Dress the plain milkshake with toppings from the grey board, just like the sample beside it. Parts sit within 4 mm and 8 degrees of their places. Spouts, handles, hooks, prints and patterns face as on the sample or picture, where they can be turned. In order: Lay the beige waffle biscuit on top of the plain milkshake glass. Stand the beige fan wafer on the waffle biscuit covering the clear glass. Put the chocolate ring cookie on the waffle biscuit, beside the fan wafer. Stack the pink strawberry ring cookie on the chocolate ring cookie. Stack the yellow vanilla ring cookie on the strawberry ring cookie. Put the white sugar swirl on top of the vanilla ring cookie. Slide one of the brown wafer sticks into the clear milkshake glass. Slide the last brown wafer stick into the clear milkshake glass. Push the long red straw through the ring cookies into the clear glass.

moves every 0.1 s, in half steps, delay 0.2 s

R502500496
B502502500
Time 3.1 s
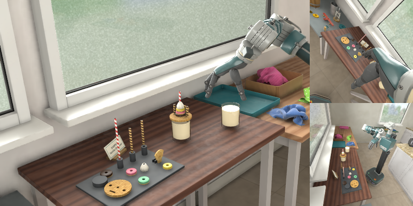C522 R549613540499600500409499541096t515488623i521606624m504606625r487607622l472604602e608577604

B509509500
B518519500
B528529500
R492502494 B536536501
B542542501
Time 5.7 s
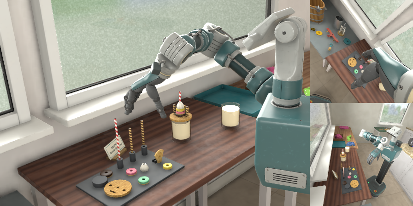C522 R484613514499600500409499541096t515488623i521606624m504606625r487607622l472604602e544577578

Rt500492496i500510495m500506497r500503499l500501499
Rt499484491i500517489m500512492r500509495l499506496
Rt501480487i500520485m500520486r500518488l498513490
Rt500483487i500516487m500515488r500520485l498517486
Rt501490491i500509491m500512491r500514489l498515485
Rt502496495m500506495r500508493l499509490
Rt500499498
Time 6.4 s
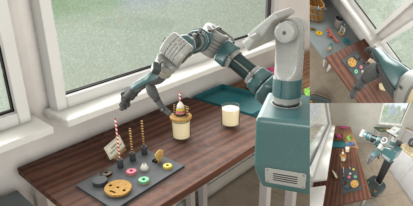C522 R484613514499600500409499541096t515468611i521626611m504624613r487623611l470615594e544577578

Rt499501501i500500501m500499501r500499501l501499501
R499512501500496500500t499506506i500494506m500492507r500492507l502492508
R491528508500490500500t500512510i500488510m500488510r500488510l502488511
R480554520500480500500t500512509i500487510m500488509r500488509l501493506
R470578529500468500500t500509506i500487509m500488508r500488508l500495504
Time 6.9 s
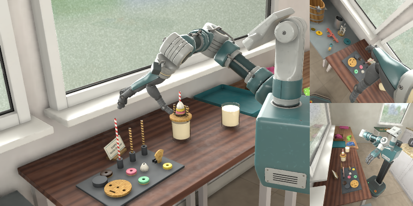C522 R484614514499600500408499540096t515465608i521628609m504628611r487628607l471619590e544577579

R463602536500458500500t500505503i500494504m500494504r500494504
R455614540500454500500t500504502i500495503m500496503r500496503e512590556
R452622543500452500500t500504502m500498501e517592552
R451622544501452501500t500501501i500497501m500498501e519590545
R452624545500452503500t500506501i500492503m500495501e519586536
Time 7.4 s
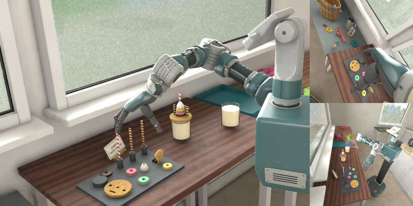C522 R476635523500600500401500512096t515479618i521613620m504613622r487613618l472608600e544594590

R452622545499454501500t500496498i500499500m500499500
R453622547499456501500t500501500i500502499m500501499l499502499
R451620547500456500500
R454612544501460501500m500501500l500501499
R458600537500464503500
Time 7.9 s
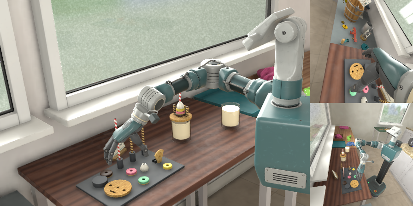C522 R464666535500600500404500471096t515481619i521609622m504610623r487612619l472608600e548615598

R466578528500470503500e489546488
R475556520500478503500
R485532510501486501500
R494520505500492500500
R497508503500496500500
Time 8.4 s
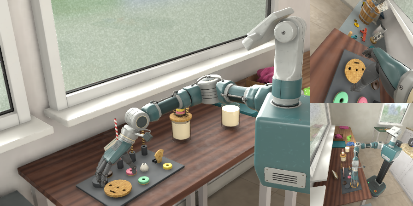C522 R454689544499600500417500445096t515483620i521611621m504611623r487612619l472609599e545629596

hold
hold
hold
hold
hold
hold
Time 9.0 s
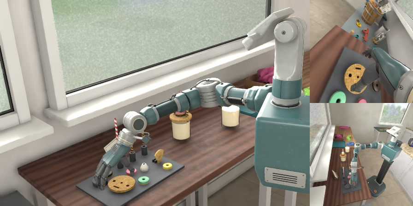C522 R453692545500600500419500442096t515483620i521611621m504611623r487612619l472609599e545631595

R502498496
hold
R502498496
R502498496
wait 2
R507504507501494501500
R512510519501488501500
R515518529500484500500
R515522529500482500500
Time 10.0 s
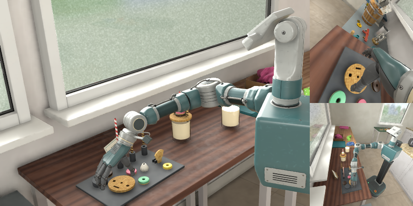C522 R453692546499600501420499440096t515483620i521611621m504611623r487612619l472609599e545631595

R513526521501486499500
R508524509t500500501i500499501m500497502r500496502l500497502
R503520500t500503502i500497502m500495502r500494503l500495504
R503514497500500500500i500496502m500495502r500494502
Rt500505502i500495502m500495501r500494501l500496503
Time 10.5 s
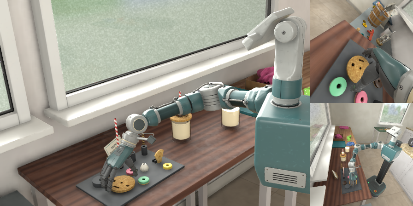C522 R456698552499600501427500432096t515483620i521611621m504610624r488611620l472608600e548636596

Rt500503502i500496502m500496501r500495500l500497502
Rt500503502r500495500l500497502
Rt500503501i500498501m500494500r500495500l500497502
Rt500504501i500497501r500495500l500497502
Rt500507501m500499500r500495500l500497502
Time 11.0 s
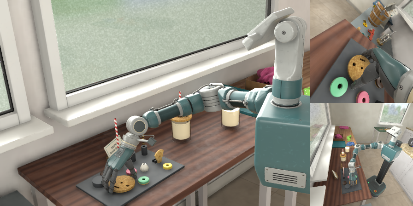C522 R456699552499600501427500432096t515487623i521605624m504604625r488601621l472602604e548637596

Rt500502501i500496501r500495500l500496502
R500500497i500493500r500499500l500496502
R500500497t499505502i500498501m500498501l500499501
Rt499506502r500499500
R501496499
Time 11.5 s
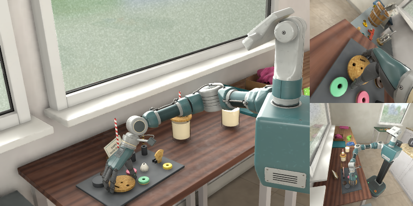C522 R456699552499600501427500432096t515488623i521600625m504603625r487597621l472596606e548637596

R501494499t500504501i500497501m500499500
R500488497
R502482496
R502482496
R501488499
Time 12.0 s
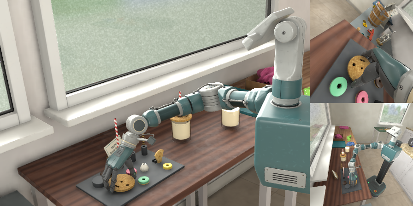C522 R456698552499600501427500432096t515490624i521602626m504602625r487597621l472595607e548637596

R500494497
hold
hold
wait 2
R515490502500510500500e513488512
R532482509500522500500e531476526
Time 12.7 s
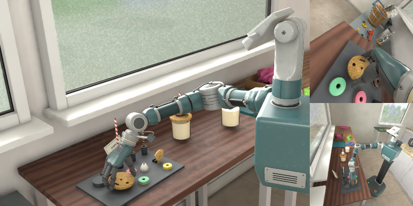C522 R456696552499600501427500432096t515491624i521601626m504602625r487597621l472595607e548636597

R554468521500538500500e560462543
R570462531500550500500
R580454541500558503500
R581454548499560501500
R582452556499562501500
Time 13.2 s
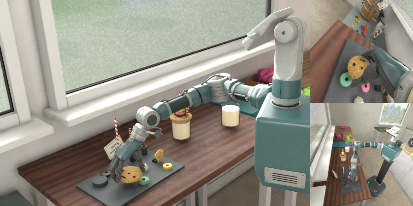C522 R465691556499600501413500451095t515491624i521601626m504602625r487597621l472595607e559629604

R582452561499562499500
R584450567499562499500
R584452570500562500500
R587452573500562500500t501502501
R585450574500562500500
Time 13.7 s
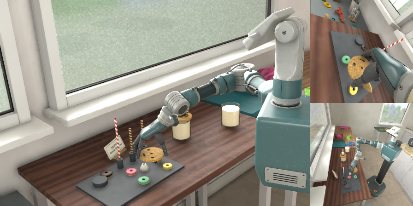C522 R486679571498600500400498502095t515491624i521601626m504602625r487597621l472595607e583623612

R588450577499562499500
R588452577499562499500
R591452577499562499500t499502501
R592452579499562499500
R593454578499562499500
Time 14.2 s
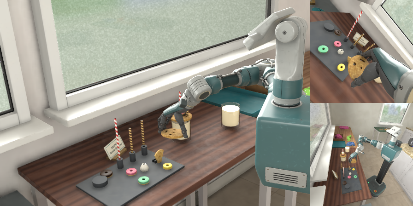C522 R508666590496600501415497553095t516492624i521601626m504602625r487596621l472595607e606620613

R596458578499562499500
R596462578499562499500
R598466579499562499500
R596474581499562499500
R596484583499562499500
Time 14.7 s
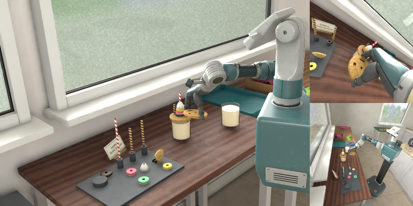C522 R532656611496600501455497589094t515492624i521601626m504602625r487596621l472596607e625619609

R593496589500562500500
R588508593500562500500
R582522598499562499500
R576532603499560499500
R570540609500558500500
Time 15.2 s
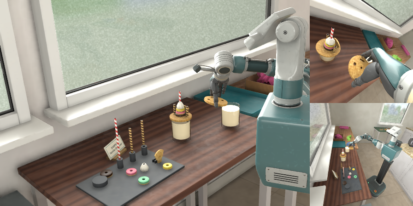C522 R556653633496600502508498600094t515492624i521601626m504602625r487596621l472596607e638620603

R563544610500556500500
R550542601500550500500t501501500
R538538587501542499500t500501500
R526530565503530500500
R516520539501518501500t500504500i500500499m500495500r500494500l500495502
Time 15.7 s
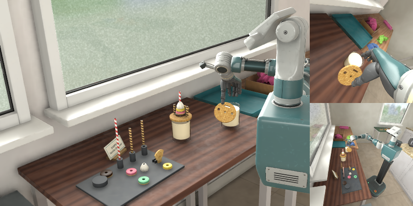C522 R573663660497600502555500584092t515493625i521600626m504602625r487596621l472596607e637619604

R508506515t500504500i500500499
Rt500504500i500500499m500495500r500494500l500495502e494508503
R500498497501500499500t500504500m500495500r500494500l500495501
R497498497t500504500m500495500r500494500l500495500
Rt500504500i500504498m500495500r500494500
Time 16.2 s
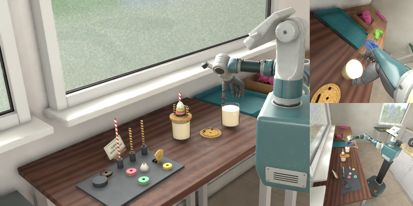C522 R577667670497600503567500574083t515498625i521596627m504597625r488591621l472590609e633620606

Rt499503500i500509498m500495500r500495500l500496500
Rt499503500m500495500r500495500l500495500
Rt500503500m500495500r500495500l500494500
Rt500503500m500495500r500495500l500495500
Rt500503500m500495500r500495500l500495500
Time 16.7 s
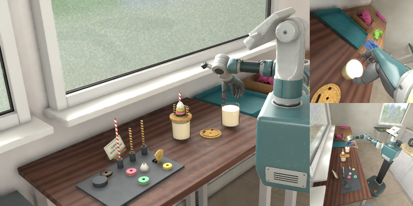C522 R577667670497600503567499574076t515503625i521600626m504589625r488582621l472583609e633620606

Rt500503500m500495500r500495500l500495500
Rt500503500m500495500r500495500l500495500
Rt500503500m500495500r500496500l500495500
Rt500504500m500495500r500496500l500495500
Rm500495500r500496500l500495500
